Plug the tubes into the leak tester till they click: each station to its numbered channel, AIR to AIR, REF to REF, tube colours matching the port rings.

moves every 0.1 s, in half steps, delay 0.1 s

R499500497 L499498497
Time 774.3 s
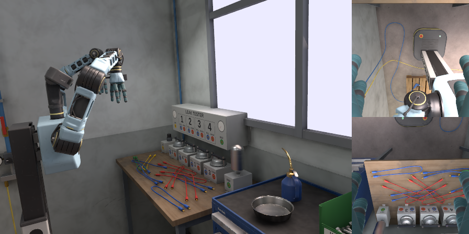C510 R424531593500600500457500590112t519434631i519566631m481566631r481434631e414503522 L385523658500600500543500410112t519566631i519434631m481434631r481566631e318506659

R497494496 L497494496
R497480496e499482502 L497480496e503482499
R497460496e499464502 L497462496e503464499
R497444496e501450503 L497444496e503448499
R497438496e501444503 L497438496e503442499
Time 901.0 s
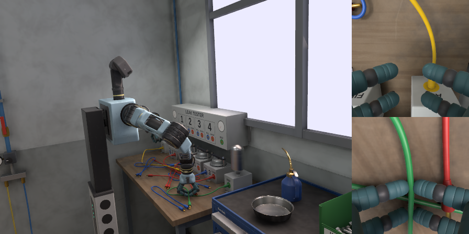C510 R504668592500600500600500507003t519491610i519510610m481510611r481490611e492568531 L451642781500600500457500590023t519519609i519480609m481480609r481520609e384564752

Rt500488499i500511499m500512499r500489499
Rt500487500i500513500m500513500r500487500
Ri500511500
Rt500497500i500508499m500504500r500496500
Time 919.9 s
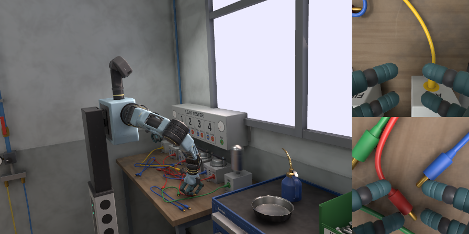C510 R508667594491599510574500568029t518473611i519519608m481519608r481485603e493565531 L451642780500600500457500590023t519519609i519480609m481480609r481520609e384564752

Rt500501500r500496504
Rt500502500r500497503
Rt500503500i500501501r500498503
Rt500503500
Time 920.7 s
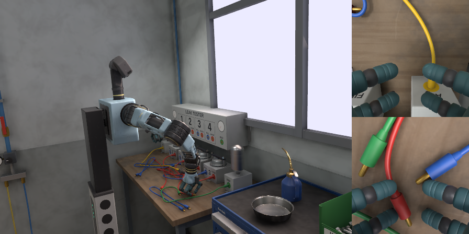C510 R507668596492599508572500570024t519480609i519520609m481520609r481479610e495566533 L451642781500600500457500590023t519519609i519480609m481480609r481520609e384564752

Rr500501500
Rr500502499
R498500499
hold
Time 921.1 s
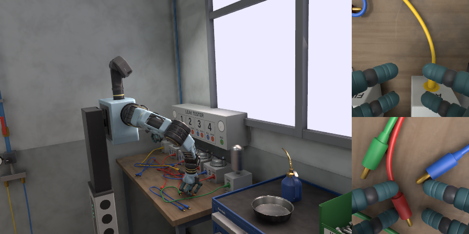C510 R507668596492599508572500570023t518481609i519520609m481520609r481479610e495566533 L451642781500600500457500590023t519519609i519480609m481480609r481520609e384564752

Rt501499500
hold
hold
hold
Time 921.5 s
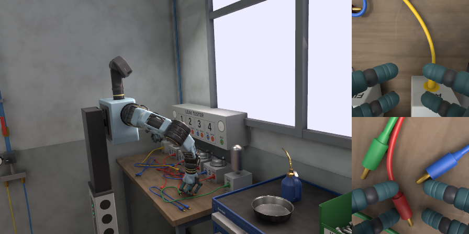C510 R507668596492599508572500570023t519481609i519520609m481520609r481480609e495566533 L451642781500600500457500590023t519519609i519480609m481480609r481520609e384564752

Rt500499501
hold
R495498497494500499500
R485492490463500493500i500499500
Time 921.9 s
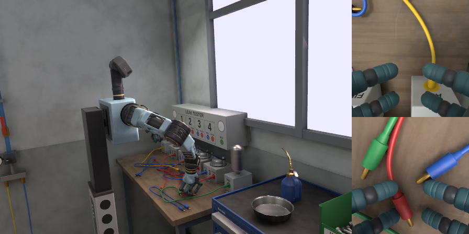C510 R507668596492599508572500570024t519480609i519520609m481520609r481480609e495566533 L451642781500600500457500590023t519519609i519480609m481480609r481520609e384564752

R472484489439502488500
R453482495436514489500
R441484502452526494500
R439490506470534497500
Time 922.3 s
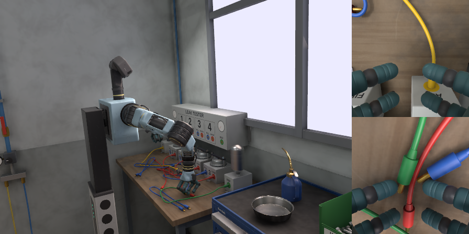C510 R503666594495599486573513567024t519480610i519520609m481520609r481481609e499569539 L451642780500600500457500590023t519519609i519480609m481480609r481520609e384564752

R447496503483534498500
R464500500490526497500t500501500e509508518
hold
hold
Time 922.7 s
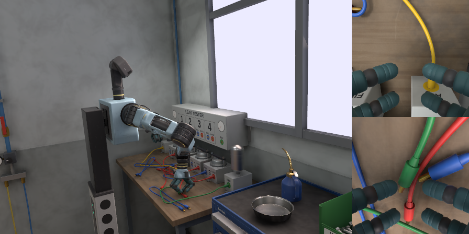C510 R495665595493596474584520551023t519480610i519520609m481520609r481481609e501572544 L451642781500600500457500590023t519519609i519480609m481480609r481520609e384564752

hold
R496500498
hold
Ri500501501
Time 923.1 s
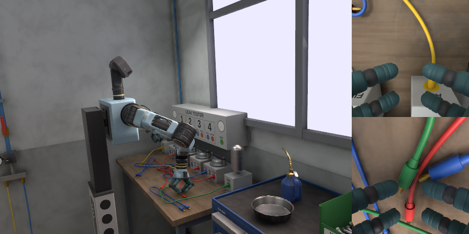C510 R494665595493596473585520549022t519481610i519519609m481520609r481481609e502572545 L451643781500600500457500590023t519519609i519480609m481480609r481520609e384564752

hold
hold
hold
R494500495516504499500
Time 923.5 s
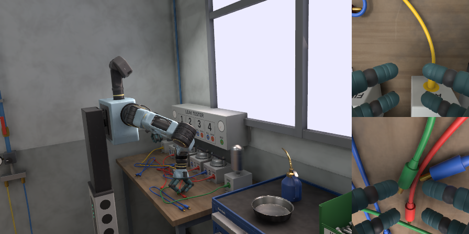C510 R494665595493596473585520549022t519481610i519519609m481520609r481481609e502572545 L451642781500600500457500590023t519519609i519480609m481480609r481520609e384564752

R488502492530508497500
R481504498537510493500
R478508505534512490500
R475508524530516488500
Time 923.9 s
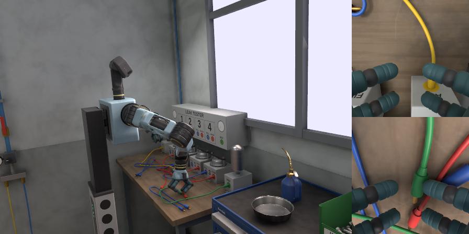C510 R493666595494599484587513548023t519481610i519520609m481520609r481481609e498570539 L451643781500600500457500590023t519519609i519480609m481480609r481520609e384564752

R474508541526524488500
R478506554520540492500
R479504557513554495500
R484502541507546499500
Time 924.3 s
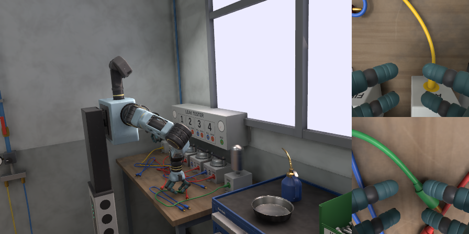C510 R489667600499600499592501538023t519481610i519520610m481520609r481481609e496571536 L451642781500600500457500590023t519519609i519480609m481480609r481520609e384564752

R490500524504530500500
hold
hold
hold
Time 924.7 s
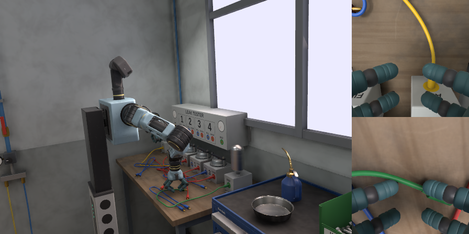C510 R488667606499600502598500519023t519481610i519520610m481520609r481481609e497574539 L451642781500600500457500590023t519519609i519480609m481480609r481520609e384564752

hold
hold
R501478498500484500500
R503458499500468500500
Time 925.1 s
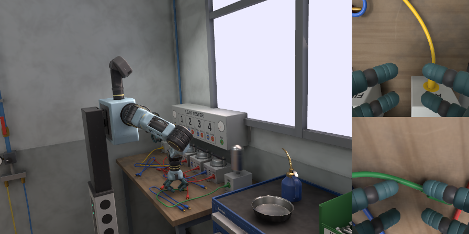C510 R487667606499600503598500518023t519481610i519520610m481520609r481481609e497574539 L451642781500600500457500590023t519519609i519480609m481480609r481520609e384564752

R504450500498444499500
R506456501498426499500e511472501
R509466504498414499500
R513472504498408499500
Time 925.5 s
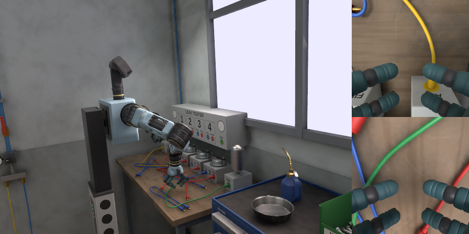C510 R488660606499600502589500546023t519481610i519520610m481520609r481481609e497570537 L451642781500600500457500590023t519519609i519480609m481480609r481520609e384564752

R515476505498406499500
R517478506498404499500
R521478508498404499500
R524478510501408498500
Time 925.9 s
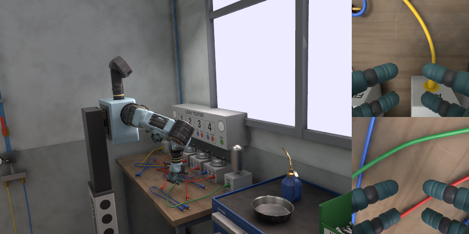C510 R491656607499600500555500584023t519481610i519520610m481520609r481481609e499567539 L451642781500600500457500590023t519519609i519480609m481480609r481520609e384564752

R519484507500432500500
hold
R504496500
hold
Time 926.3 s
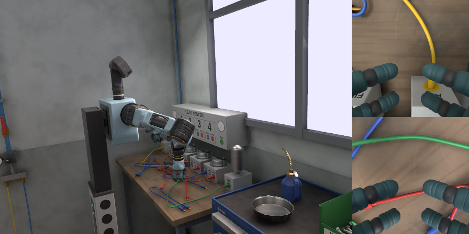C510 R494654608500600500523500597023t519481610i519520610m481520609r481481609e500566540 L451642781500600500457500590023t519519609i519480609m481480609r481520609e384564752

hold
hold
R483500476501514498500
R471500455501530498500
R473500440501556498500
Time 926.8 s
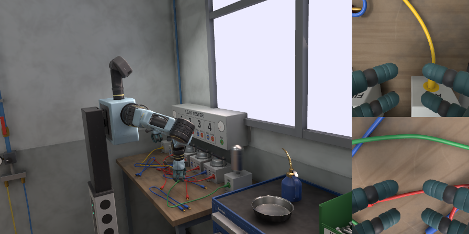C510 R494654608500600500523500597023t519481610i519520610m481520609r481481609e500565539 L451643781500600500457500590023t519519609i519480609m481480609r481520609e384564752

R488500438500580500500
R503500444500594500500
R511500450500602500500
R516500454500604500500
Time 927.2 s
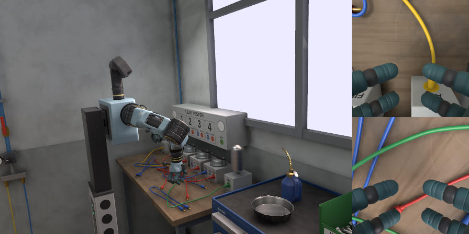C510 R491654599500600500556500583023t519481610i519520610m481520609r481481609e493564531 L451642780500600500457500590023t519519609i519480609m481480609r481520609e384564752

R517500455498606499500
R522500455498606499500
R527500453498602499500
R541500458501584498500
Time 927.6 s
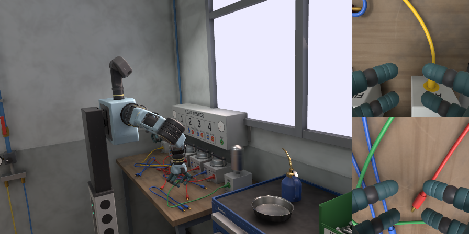C510 R494654592500600500592500540023t519481610i519520610m481520609r481481609e487562525 L451642781500600500457500590023t519519609i519480609m481480609r481520609e384564752

R553498464501562498500
R545498475500538500500
hold
hold
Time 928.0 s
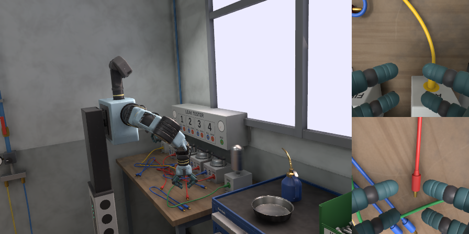C510 R501654586500600500600500502023t519481610i519520610m481520609r481481609e484559523 L451642780500600500457500590023t519519609i519480609m481480609r481520609e384564752

R504500497
hold
hold
R498520508501498498500
R498542517e533516527
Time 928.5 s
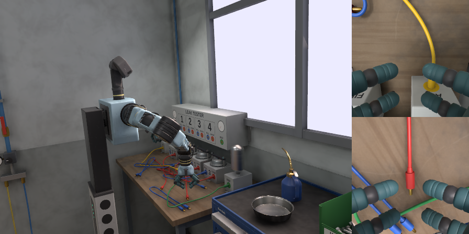C510 R502654586500600500600500499023t519481610i519520610m481520609r481481609e484559523 L451642781500600500457500590023t519519609i519480609m481480609r481520609e384564752

R499560524498496499500e545528540
R501566525e549530546
R500564518
R499556511
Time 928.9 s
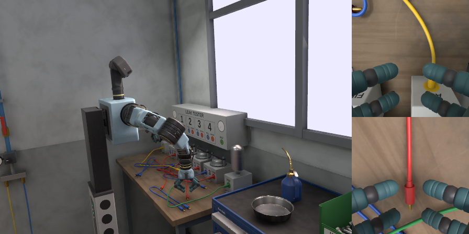C510 R503662589500600500600500500023t519481610i519520610m481520609r481481609e490563528 L451642781500600500457500590023t519519609i519480609m481480609r481520609e384564752

R498544504
R496534498
R496522498
R499512497t500499500
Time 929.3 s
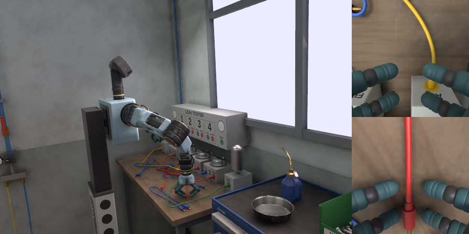C510 R503669591500600499600500501023t519481609i519520609m481520609r481481609e493566532 L451642781500600500457500590023t519519609i519480609m481480609r481520609e384564752

Rt500505500i500495500m500495500r500505500
hold
hold
Rt500504501i500496501m500496501r500504501
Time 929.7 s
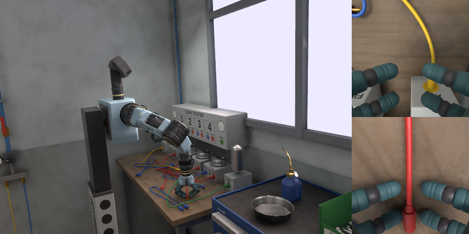C510 R503670591501600500600499501016t519485608i519517608m481517608r481484608e493566532 L451643781500600500457500590023t519519609i519480609m481480609r481520609e384564752

Rt500504501i500496501m500496501r500504501
Ri500496501m500501501r500499501
Rt499504501i500496501
Rt499504501i500496501
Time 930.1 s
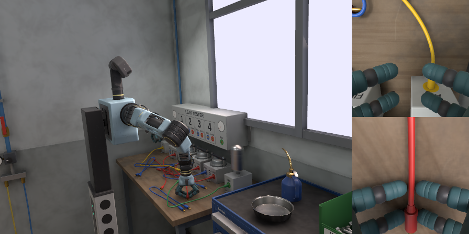C510 R503670591501600500600499501006t519490608i519512608m481514608r481487608e494567532 L451643781501600500457500590023t519519609i519480609m481480609r481520609e384564752

Ri500496501
Rt500504501
Rt501502498i500495497m500494497r500505497
Rt501509493i500485488m500483488r500517488
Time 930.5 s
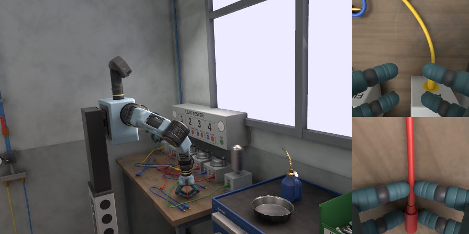C510 R503670591501600500600499501002t518492608i519511608m481515608r481486608e493566532 L451643781501600500457500590023t519519609i519480609m481480609r481520609e384564752

Rt501515486i500477476m500476477r500524477
Rt500516485i500477474m500476475r500523475
Ri500477475
Rm500477476r500522476
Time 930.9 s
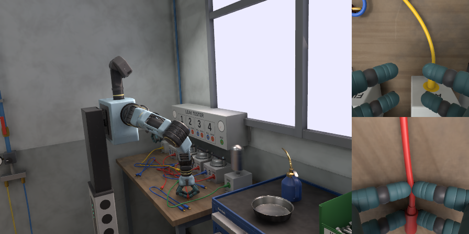C510 R503670591501600500600499500000t518493607i519509607m481512607r481489607e493567532 L451643781500600500457500590023t519519609i519480609m481480609r481520609e384564752

hold
hold
R497468496
R497428496500496500500
R502380501500486500500
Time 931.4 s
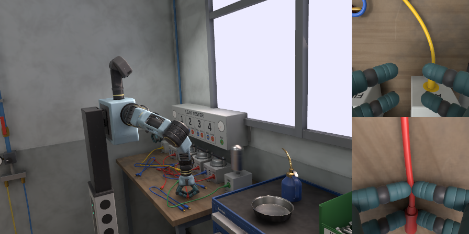C510 R503669591500600500600500500000t518493606i519509607m481512607r481489607e493567532 L451643781500600500457500590023t519519609i519480609m481480609r481520609e384564752

R504352506500474500500
R510334512500460500500
R514328516500450500500
R518326518499442502500
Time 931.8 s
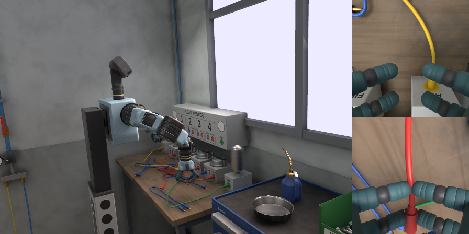C510 R504646592501600500599499514000t518493607i519509607m481512607r481489607e487559525 L451642780500600500457500590023t519519609i519480609m481480609r481520609e384564752

R520326519499434502500
R520324519499428502500
R520324519499424502500
R521324521499420502500
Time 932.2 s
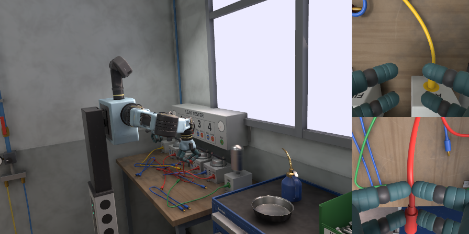C510 R508620595501600500589499546000t518493607i519509607m481512607r481489607e484554522 L451642781500600500457500590023t519519609i519480609m481480609r481520609e384564752

R520328528499416502500
R519348556500414500500e566464557 Le502500501
R519376589500414500500e588458585
R513430624500414500500
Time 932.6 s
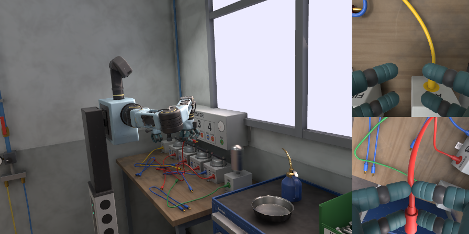C510 R511594601501600500561499580000t518493607i519509607m481512607r481489607e489551526 L451642780500600500457500590023t519519609i519480609m481480609r481520609e384564752

R508480648498414499500
R502520661500416500500
R498542664500418500500
R498552664503420499500e561504659
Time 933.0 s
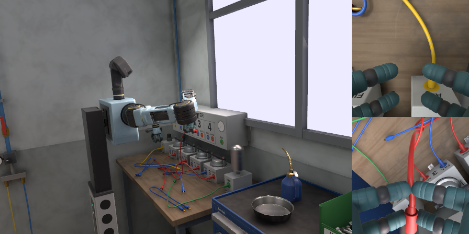C510 R513591623501600499519501598000t518493607i519509607m481512607r481489607e505546545 L452642781500600500457500590023t519519609i519480609m481480609r481520609e384564752

R496556665503424499500
R497558666503430499500
R500558665503436499500
R506560656503444499500
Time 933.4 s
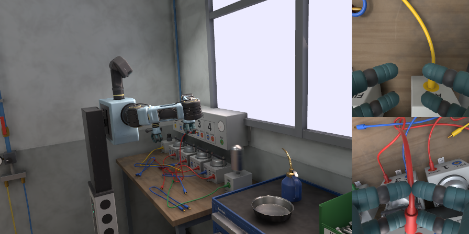C510 R513599649501600499479501598000t518493607i519509607m481512607r481489607e513547570 L451642781500600500457500590023t519519609i519480609m481480609r481520609e384564752

R514560645503452499500
R530558617505464498500
R541554585
R536540549504488497500
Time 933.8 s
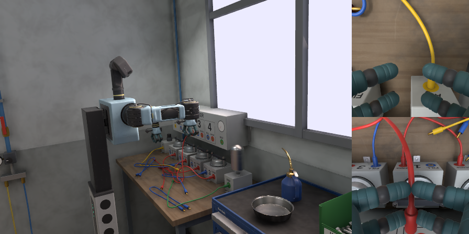C510 R516608671501600499456501590000t518493607i519509607m481512607r481489607e513551593 L451643781500600500457500590023t519519609i519480609m481480609r481520609e384564752

hold
hold
R503502499503500499500
hold
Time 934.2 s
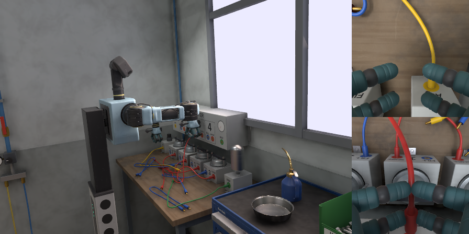C510 R520612676502600500453501588000t518493607i519509607m481512607r481489607e511554599 L451642781500600500457500590023t519519609i519480609m481480609r481520609e383564752

hold
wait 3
R498498495
hold
hold
